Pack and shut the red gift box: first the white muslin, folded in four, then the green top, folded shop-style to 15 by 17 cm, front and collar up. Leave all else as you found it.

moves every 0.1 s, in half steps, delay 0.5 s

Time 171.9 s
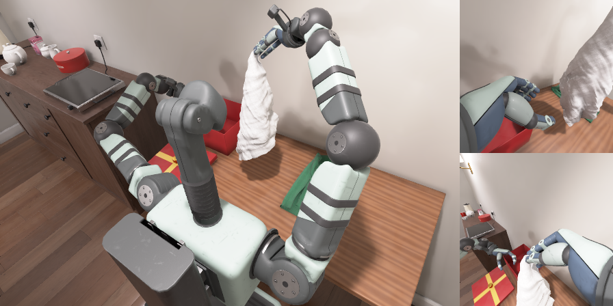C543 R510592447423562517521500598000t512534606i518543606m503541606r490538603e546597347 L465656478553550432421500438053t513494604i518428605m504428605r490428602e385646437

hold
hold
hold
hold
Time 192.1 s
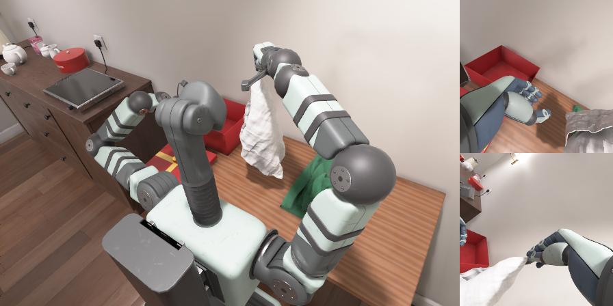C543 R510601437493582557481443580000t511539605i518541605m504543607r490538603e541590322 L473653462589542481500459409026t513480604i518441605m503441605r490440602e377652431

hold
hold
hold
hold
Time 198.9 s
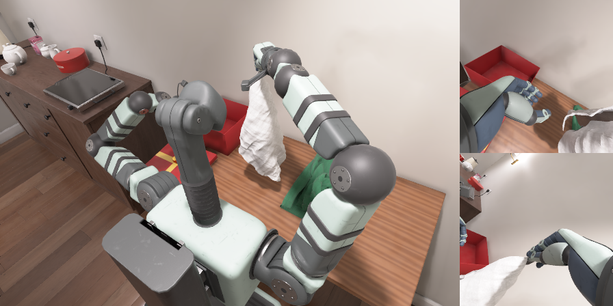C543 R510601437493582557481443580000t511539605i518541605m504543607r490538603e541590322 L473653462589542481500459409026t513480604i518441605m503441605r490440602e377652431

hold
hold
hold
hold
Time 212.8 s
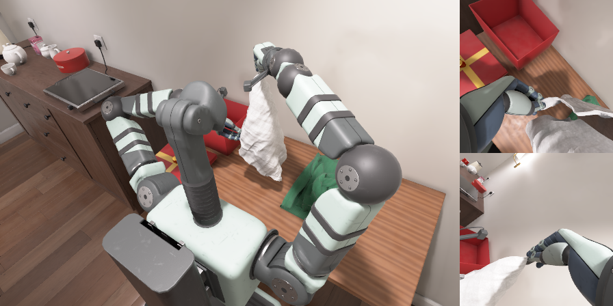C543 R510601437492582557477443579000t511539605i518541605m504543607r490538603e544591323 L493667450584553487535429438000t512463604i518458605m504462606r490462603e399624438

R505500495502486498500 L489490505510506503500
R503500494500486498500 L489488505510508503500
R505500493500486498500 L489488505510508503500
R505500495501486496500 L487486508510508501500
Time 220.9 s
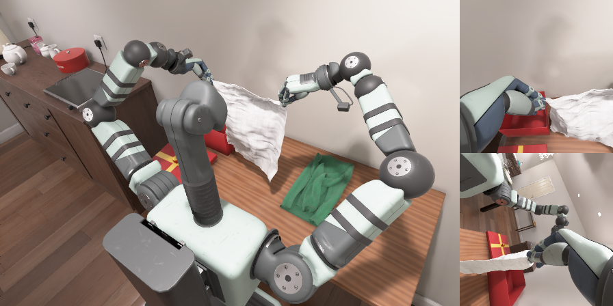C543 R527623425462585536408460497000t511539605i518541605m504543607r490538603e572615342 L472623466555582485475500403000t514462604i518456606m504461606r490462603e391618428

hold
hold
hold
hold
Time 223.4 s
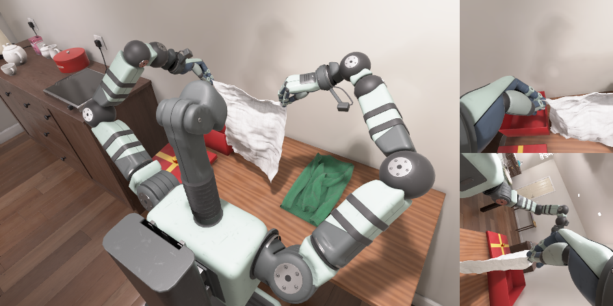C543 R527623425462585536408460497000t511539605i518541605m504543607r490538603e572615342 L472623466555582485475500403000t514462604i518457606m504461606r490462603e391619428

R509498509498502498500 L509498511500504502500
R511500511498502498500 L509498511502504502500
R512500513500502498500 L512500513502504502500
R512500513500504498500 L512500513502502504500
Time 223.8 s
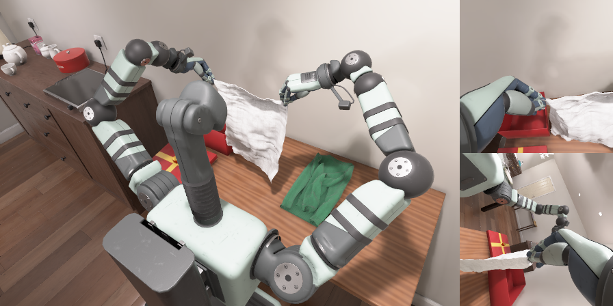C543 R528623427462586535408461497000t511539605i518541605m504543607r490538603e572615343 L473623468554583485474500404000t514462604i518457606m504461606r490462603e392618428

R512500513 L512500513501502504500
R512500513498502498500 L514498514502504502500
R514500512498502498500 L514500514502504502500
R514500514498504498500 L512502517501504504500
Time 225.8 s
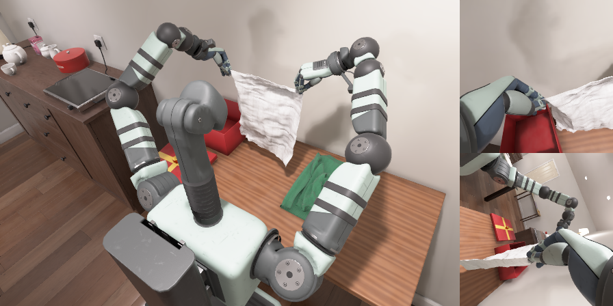C543 R542627446472590534406468507000t511539605i518541605m504543607r490538603e562619363 L487627487543588481461500408000t514462604i518456606m504462605r490462603e410611433

R502524498 L502522500
R499524492 L499522494
R496524488 L497524490
R492524487 L495524489
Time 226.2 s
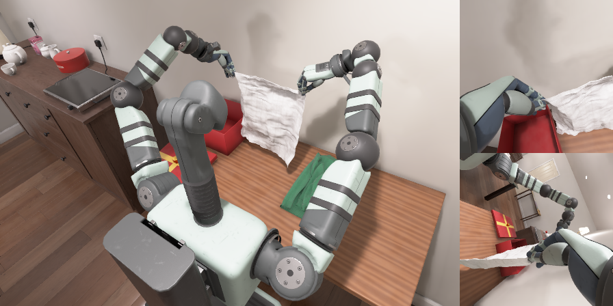C543 R545632450472590534406467507000t511539605i518541605m504543607r490538603e559623369 L490632492543588482461500408000t514462604i518456606m504462605r490462603e412612436

R492526485 L492524487
R492524485 L490522485
R490522483 L490520483
R490520483 L492518485
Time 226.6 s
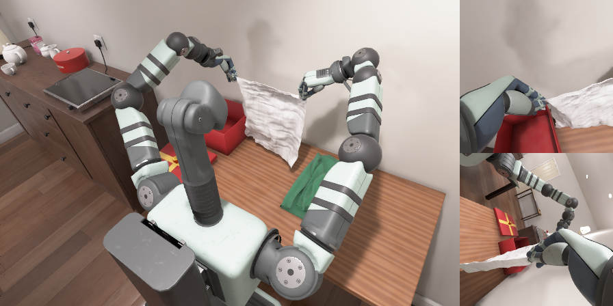C543 R546637451472590534406468508000t511539605i518541605m504543607r490538603e562625368 L490637492543588482461500408000t514462604i518456606m504462605r490462603e411615438

R492518483 L492518485
R492516485 L492516485
R490514485 L490514485
R490512483 L490512485
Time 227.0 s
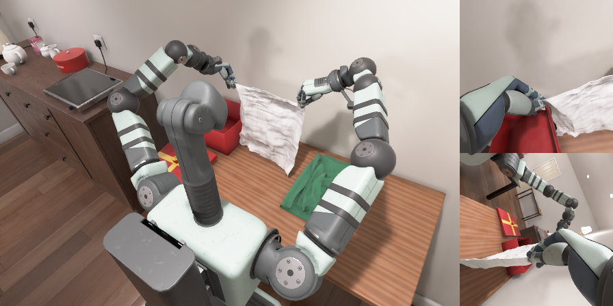C543 R545643449472590534406468508000t511539605i518541605m504543607r490538603e566624362 L489643490543588482461500408000t514462604i518456606m504462605r490462603e406619438

R490512483 L490512483
R492512483 L490512483
R492512483 L490510485
R490510483 L490510485
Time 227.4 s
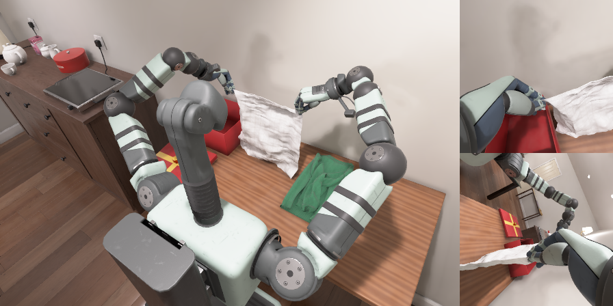C543 R542647446472590534406468507000t511539605i518541605m504543607r490538603e569623358 L487647488543588482461500408000t514462604i518456606m504462605r490462603e402622438

R490508485 L490508485
R490506485 L492506485
R492506485 L492506485
R492506485 L492506485
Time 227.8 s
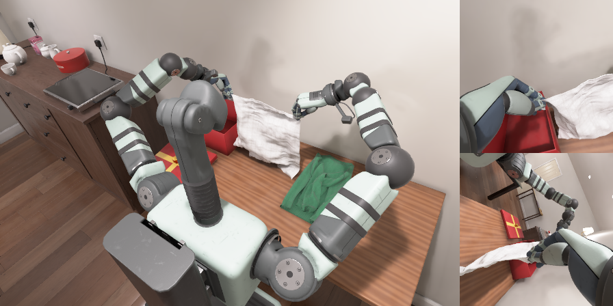C543 R540650443472590534406468507000t511539605i518541605m504543607r490538603e571622354 L485650485543588482461500408000t514462604i518456606m504462605r490462603e398625438

R492506487 L492504485
R492506487 L492504487
R494504487 L493502489
L495500493
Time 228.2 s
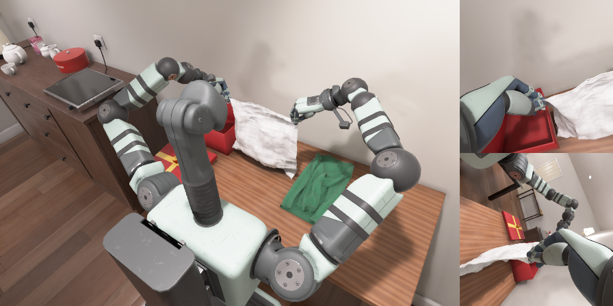C543 R538652440472590534406468507000t510539604i518541605m504544607r490538603e573622351 L483652482543588482461500408000t514462604i518456606m504462605r490462603e395627437

hold
R499500496
hold
hold
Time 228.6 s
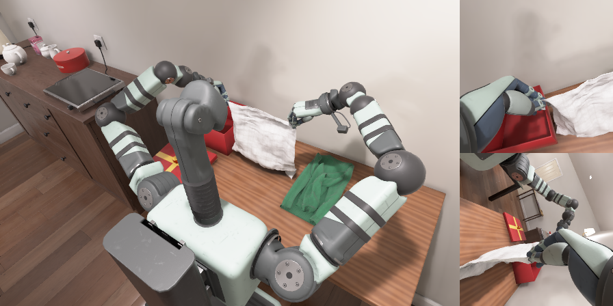C543 R536654438472590534406468507000t510539604i518541605m504544607r490538603e573621349 L481654480543588482461500408000t514462604i518456606m504462605r490462603e393629437

hold
hold
R500498498 B497500500
B487501500
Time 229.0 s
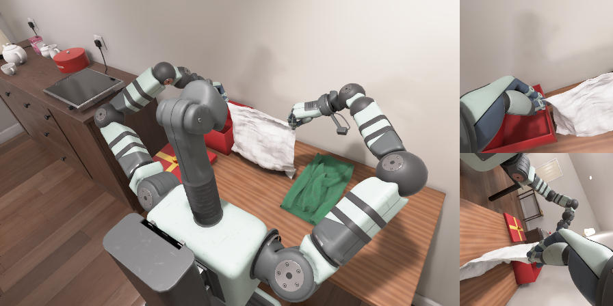C543 R536654437472590534406468507000t510539604i518541605m504544607r490538603e574621348 L480654479543588482461500408000t514462604i518456606m504462605r490462603e392629437

L499498494 B472501500
R495494489500500500500 B457501500
B448502501
B444502501
R502502502 B445502500
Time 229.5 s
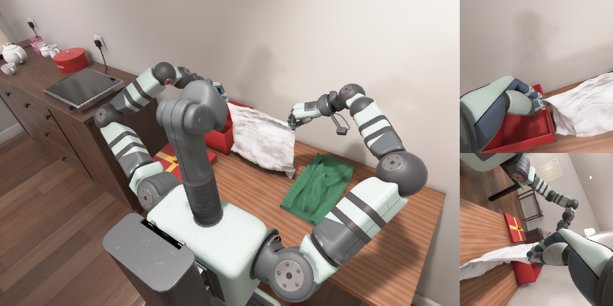C543 R536655437472590534406468507000t510539604i518541605m504544607r490538603e574621348 L480654479543588481461500408000t514462604i518456606m504462605r490462603e392629436

L504504503500500500500 B452502500
B464502500
B478501500
hold
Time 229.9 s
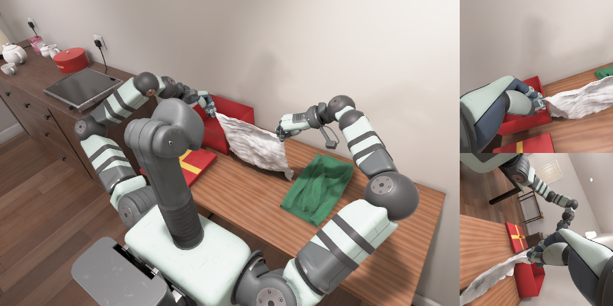C543 R523654420472590534406468507000t510539604i518541605m504544607r490538603e563620334 L467654462543588482461500408000t514462604i518456606m504462605r490462603e381630423

hold
hold
hold
hold
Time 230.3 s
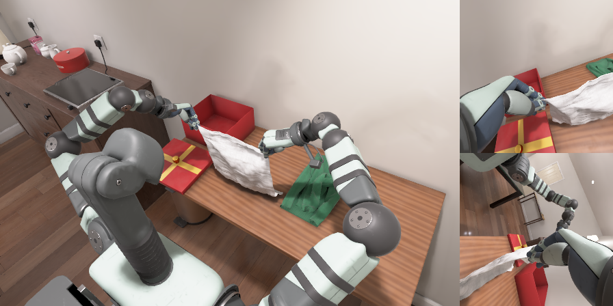C543 R510654406472590534406468507000t510539604i518541605m504544607r490538603e550621319 L455654448544588482461501408000t514462604i518456606m504462605r490462603e368630407

hold
hold
hold
hold
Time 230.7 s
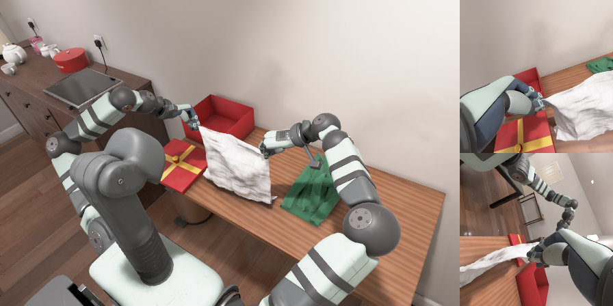C543 R511655407471590533406467508000t510539604i518541605m504544607r490538603e549621318 L456655449543588482461500408000t514462604i518456606m504462605r490462603e367630406

hold
hold
hold
hold
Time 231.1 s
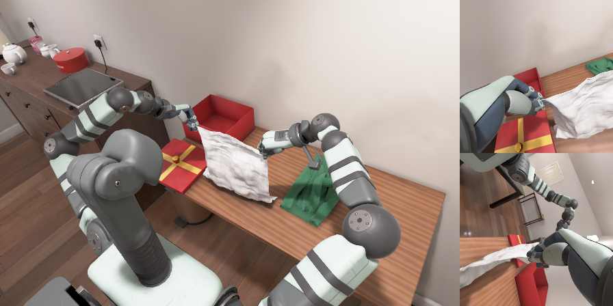C543 R510654406472590534406468507000t510539604i518541605m504544607r490538603e549621317 L455654448544588482461500408000t514462604i518456606m504462605r490462603e366630405

hold
hold
hold
hold
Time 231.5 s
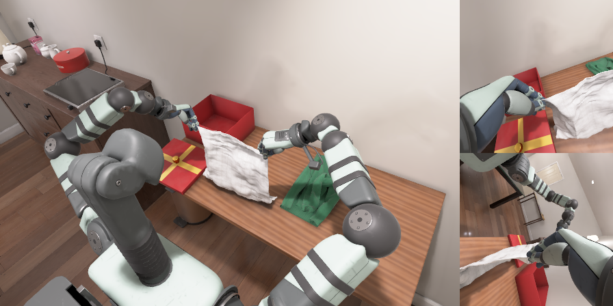C543 R510654406472590533406468507000t510539604i518541605m504544607r490538603e549621317 L455654448543588482461500408000t514462604i518456606m504462605r490462603e367630405

hold
R497504494 L497504494500502502500
R495510491 L495510489502506502500
R492514487500500498500 L492512487502508502500
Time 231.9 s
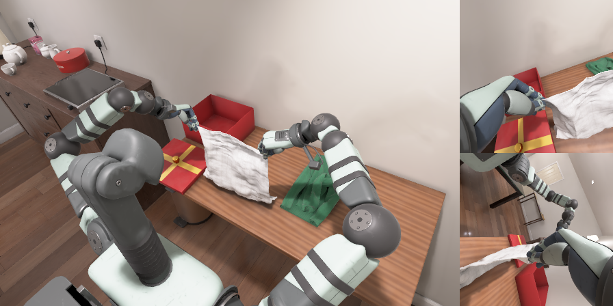C543 R511654406472590533406468507000t510539604i518541605m504544607r490538603e549621317 L455654448543588482461500408000t514462604i518456606m504462605r490462603e367630405

R490516485498502498500 L492514485502510502500
R490518483 L490516483502510504500
R490520483498500498500 L490520483502512504500
R490520481 L488522481502514504500
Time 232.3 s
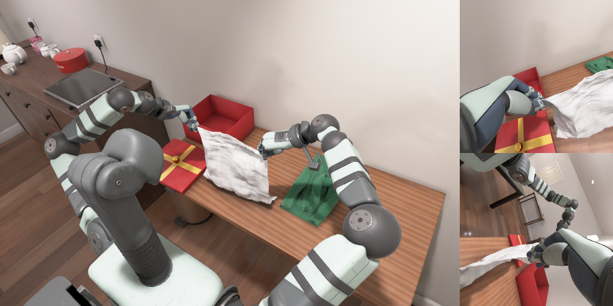C543 R510655405472590533406468507000t510539604i518541605m504544607r490538603e549621317 L454655447543589481460500408000t514462604i518456606m504462605r490462603e366630405

R488522481498502498500 L487524479503514506500
R485524480498502498500 L487522479503514506500
R485526478498500498500 L487524477503514506500
R485526478498500498500 L485526478503516506500
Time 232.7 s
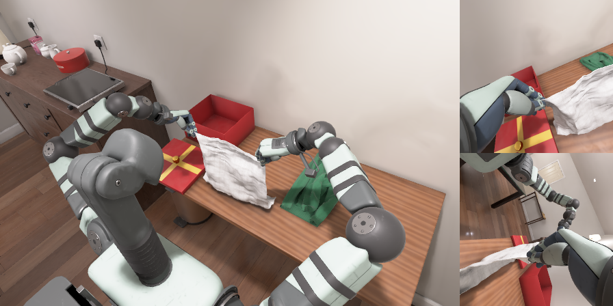C543 R508659403473591532405469509000t510539604i518541605m504544607r490538603e549620315 L452659444540590480453501412000t514462604i518457606m504462605r490462603e364633405

R485526478498502496500 L485524478502516504500
R485526476 L485524478502510504500
R485526476 L485526476500506502500
R485526478 L485526476
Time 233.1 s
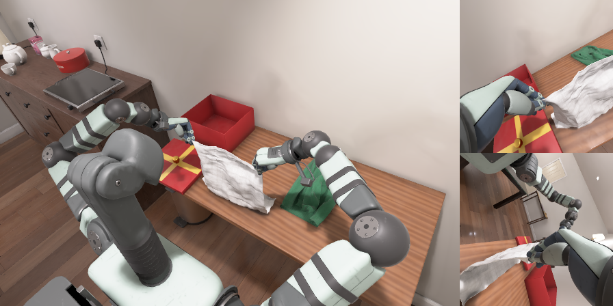C543 R505665399474592531405470510000t510539604i518541605m504544607r490538603e550620313 L449664440534591478444501417000t513462604i518457606m504462605r490462603e361637405

R485526478 L485526478
R485522478 L485524478
R487522477 L485522478
R487522479 L487520479
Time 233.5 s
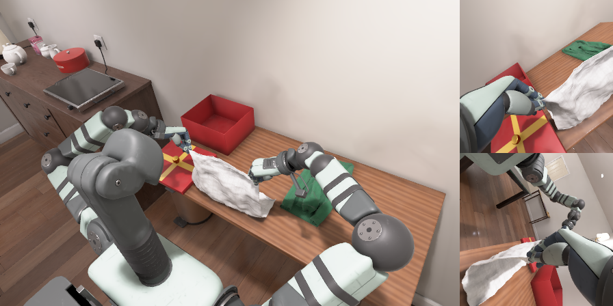C543 R502671394476592530405472511000t510539604i518541605m504544607r490538603e550619310 L446670436529593476436500423000t513462604i518457606m504462605r490462603e358642404

R488520481 L490518481
R490516483 L490516483
R490514483 L490514483
R492512485 L490512485
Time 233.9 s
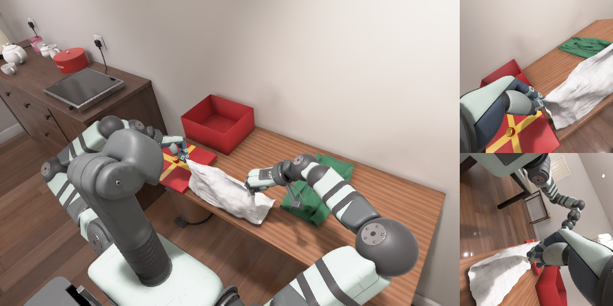C543 R499676390476592530405472511000t510539604i518541605m504544607r490538603e551619308 L442676431529593476436500423000t513462604i518457606m504462605r490462603e354650402

R495510489 L493510489
R497506492 L497506492
hold
hold
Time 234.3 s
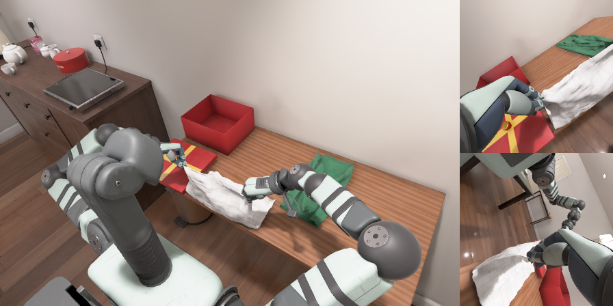C543 R496681387476592530405472511000t510539604i518541605m504544607r490538603e552619307 L440680428529593476436500423000t513462604i518457606m504462605r490462603e352655401

R499498496
hold
hold
hold
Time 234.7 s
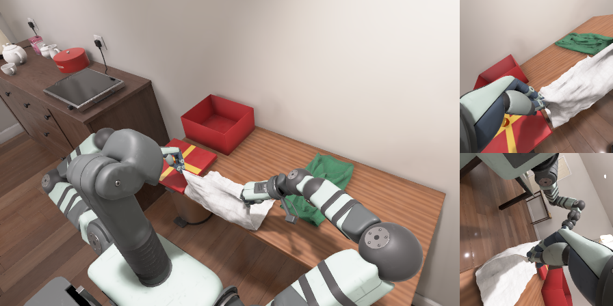C543 R495683385476592530405472511000t510539604i518541605m504544607r490538603e552620307 L439683426529593476436500423000t513462604i518457606m504462605r490462603e351659400

R502500500
R504500503498498498500 L502498502502496502500
R507500507496498499500 L507500505502492502500
R509502509496498497500 L509500507502492502500
R511504511495496495500 L511502507502490504500
R512504513493496495500 L511502509502488504500
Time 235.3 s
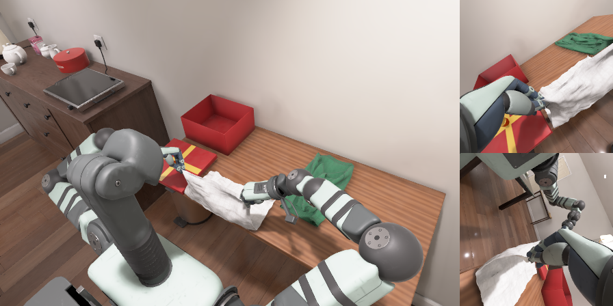C543 R495683385476592530405472511000t510539604i518541605m504544607r490538603e552620307 L439683426529593476436500423000t513462604i518457606m504462605r490462603e351659400

R514506514491496495500 L513504510502488504500
R514508516491496495500 L514504512504486503500
R514508516494498497500 L514506512504486503500
R514510516498498498500 L514508514502490504500
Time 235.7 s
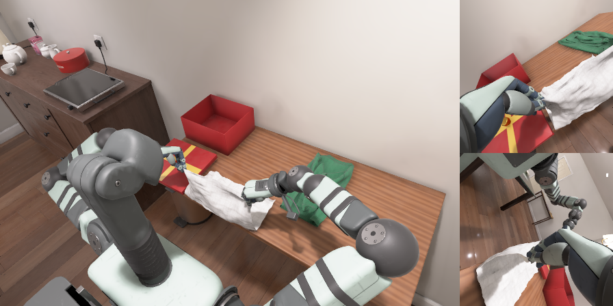C543 R496683387477594527404474510000t510539604i518541605m504544607r490538603e551619309 L440683428529593478439500421000t513462604i518457606m504462605r490462603e352657400

R514514516 L514510516502494502500t503472484
R516518518 L514514516
R516518518 L516518518500498500500
R514520516 L516520518
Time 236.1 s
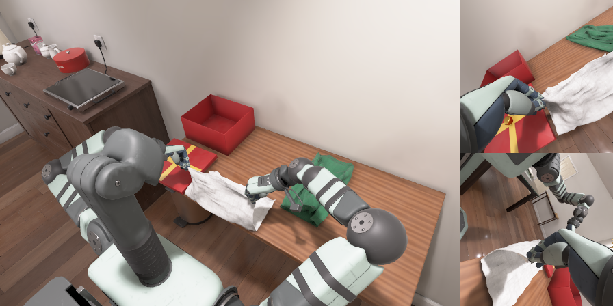C543 R499684390480596522403478508000t510539604i518540605m504544607r490538603e549619315 L442684430528594482446500416000t513462604i518456606m504462605r490462603e354651402

R514522516 L514522518e516498512
R514524514 L514522518e514500512
R514522516 L516524518
R514522516 L516524516
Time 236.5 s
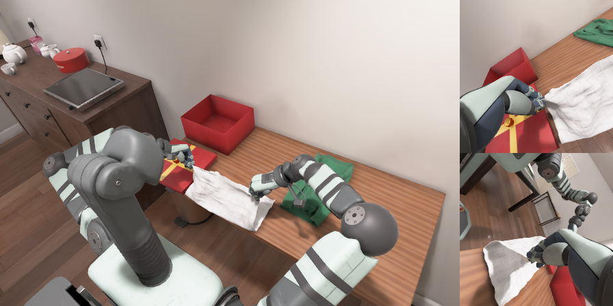C543 R502688395481596520403479507000t510539604i518540605m504544607r490538603e548622319 L446687435527595486452501412000t514462604i518456606m504462605r490462603e357647404

R514522514 L514522516
R514522512 L512522515
R512522513 L512520515
R512520513 L512520513
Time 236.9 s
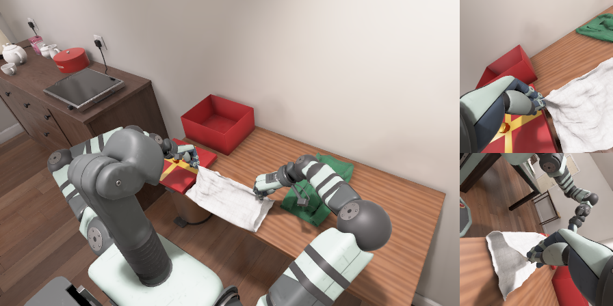C543 R505693399481596520403479507000t510539604i518540605m504544607r490538603e548625323 L449692439527595485452500412000t514462604i518456606m504462606r490462603e360646407

R509520511500500498500 L512520513
R509518509 L509520511
R509516509 L509516509
R507514507 L509514507
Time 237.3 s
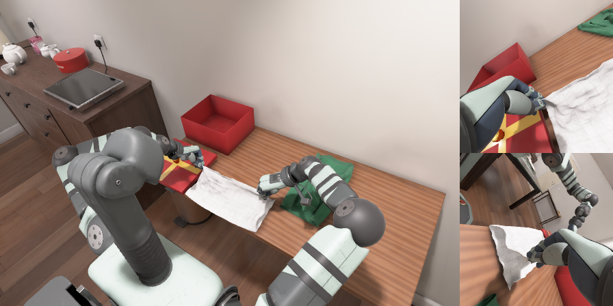C543 R508698403481596520403479507000t510539604i518540605m504544607r490538603e548629327 L452698444527595485452500412000t514462604i518456606m504462605r490462603e363645409

R507514505 L507514507
R507512505 L505512505
R506510503 L504510503
L504504501
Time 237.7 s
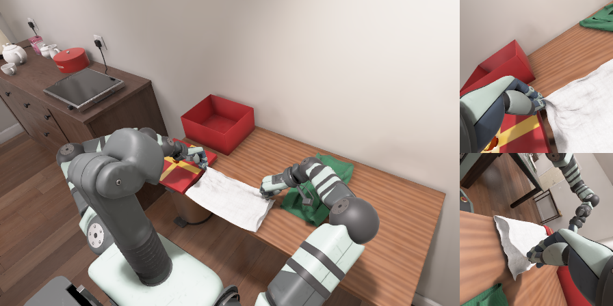C543 R511703406481596519402480507000t510539604i518540605m504544607r490538603e547633331 L455702447527595485452500412000t514462604i518456606m504462605r490462603e365645411

R500500498
R500498498 L500498498
hold
hold
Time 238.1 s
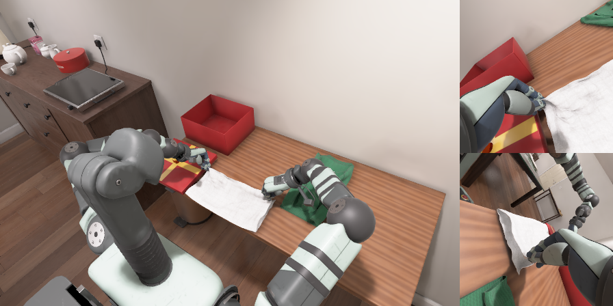C543 R512706408481596519402480508000t510539604i518540605m504544607r490538603e547635333 L456706449527595485452500412000t514461604i518456606m504462605r490462603e367645412

hold
hold
hold
hold
R500502498 L502500498502500502500
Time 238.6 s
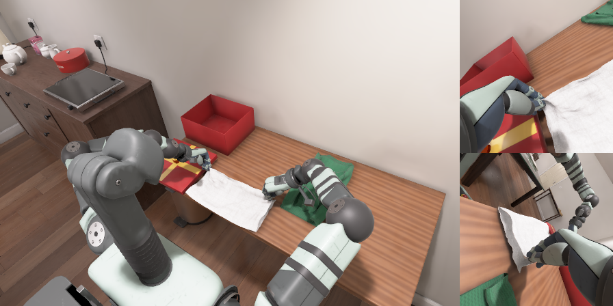C543 R512707408481596520402480508000t510539604i518540605m504544607r490538603e547636333 L456707450527595485452500412000t514461604i518456606m504462605r490462603e368645412

R500506498 L504504499506498501500
R502508498 L504508501508498501500
R502508500 L504508501510496501500
R502508500 L506510503510496503500
R502510500 L506512503510496503500
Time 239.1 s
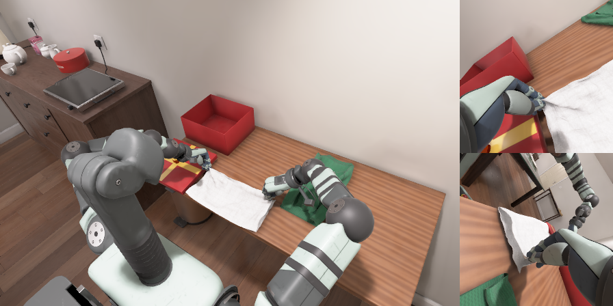C543 R512707408481596520402480508000t510539604i518540605m504544607r490538603e547636333 L457707450527595486452500412000t514461604i518456606m504462605r490462603e368645412

R502512500 L506510503512496502500
R502510500 L506510501510496503500
R500506498500502500500 L504508501508496501500t502479490i498516493m501507496
R500504498 L504506501508498501500t501487495i498511496m500504498
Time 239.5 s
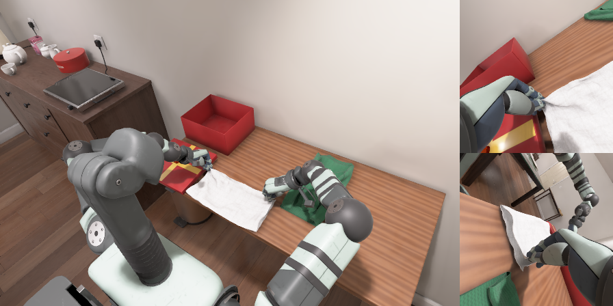C543 R513709409481596519402480508000t510539604i518540605m504544607r490538603e546637334 L457709451526596492454506411000t514461604i518456606m504462605r490462603e369644413

R502502498 Lt501488495
hold
hold
hold
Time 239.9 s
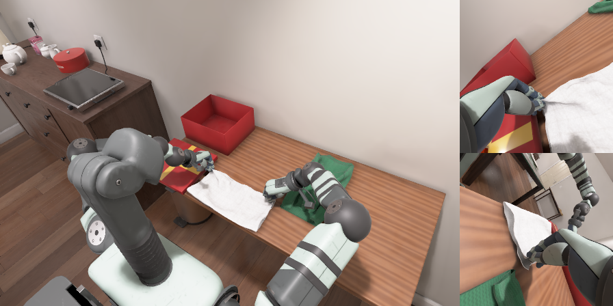C543 R513711409481596520402480508000t510539604i518540605m504544607r490538603e546639335 L459712452524597500457511411000t514461604i518456606m504462605r490463602e372644415

hold
hold
hold
hold
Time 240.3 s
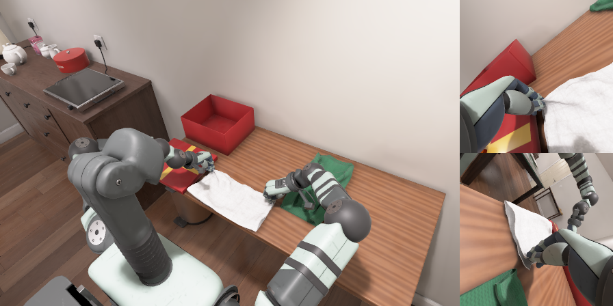C543 R513712409482596519402480508000t510539604i518540605m504544607r490538603e546639335 L459712453524597503457514411000t513462604i517455606m503462606r490463602e373644415

Rt507531484i498482491m501487493 Lr500499500
Rt505520491i499491496m500493495r499505500 L500496498t501494497i501505498m501498499r499494500
R500496498t504498499i500506500m500506498r499513501 L502494498t500507500i501494501m500490501r499486501
R502496498t504483501i500518501m501513499r500516500 L502494498t500515500i501487499m500483500r499481501
R502496498t505483500i500516500m501512499r500515500 L502494498t500517500i500484500m500485500r500484500
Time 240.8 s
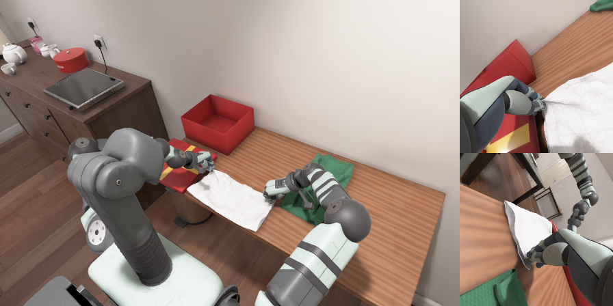C543 R513712409482596520402480508000t510539604i518540605m504544607r490538603e546639335 L459712453524597503457514411000t513462604i517456606m503462606r490462602e373644415

Rt504480499i499518499m501512499r501509499 Li500486499m501489499
Rt501490499i500508499m501506499r500506500 Lt500507500i500494499m501493500r501495499
Rt500496500i500503500 Lt500502500m500496500
Rt499500501r500502500
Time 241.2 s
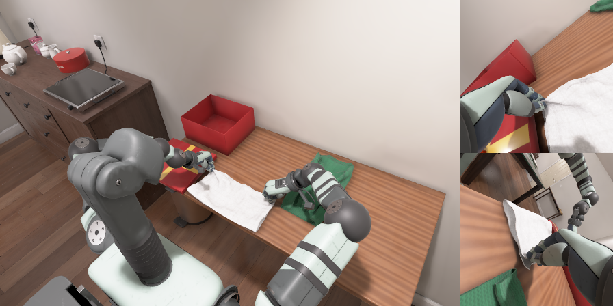C543 R513712409482596520402480508000t509538604i518541605m502547606r489546603e546639335 L459712453524597503457514411000t513466604i518455606m503456606r489454603e373644415

hold
R499496496m500499500 L500496498
R502490498 L502484500498502502500
R504484499498502498500 L504472499498506502500
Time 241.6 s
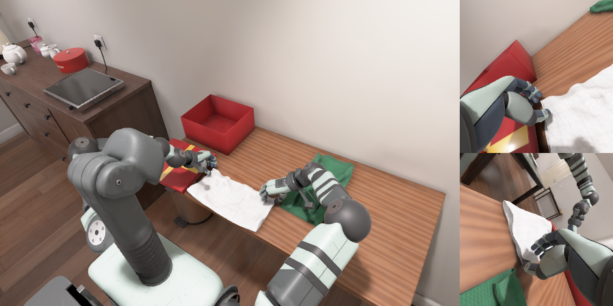C543 R513711409482596519402480508029t513519604i517560604m504559605r489558602e546639335 L459711453524597503457514411026t513480604i518441606m504442605r489441602e373643415

R504478499498504498500 L506462499499510504500
R502476498498506498500 L504460501497514506500
R502474498496506497500 L506462499497518506500
R500470498496506497500 L506466497499522506500
R498470498496508497500 L503468496501526506500
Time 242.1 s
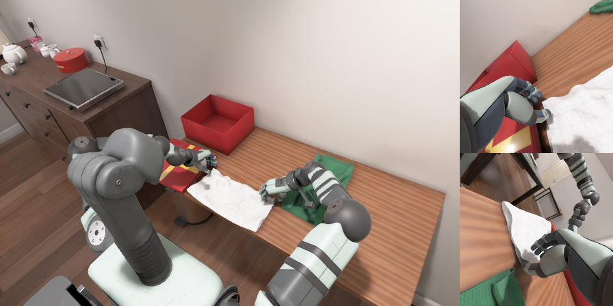C543 R514710409482596519402480509027t512519605i518559605m504559605r489560602e546639335 L460709453523597502456513411027t513481604i518441605m503441605r490440602e373643415

R500470498496512497500 L503470496501530506500
R495472495496514497500 L503472494501532506500
R491472493494516497500 L505474493501532506500
R485472492494516497500 L503476494501532506500
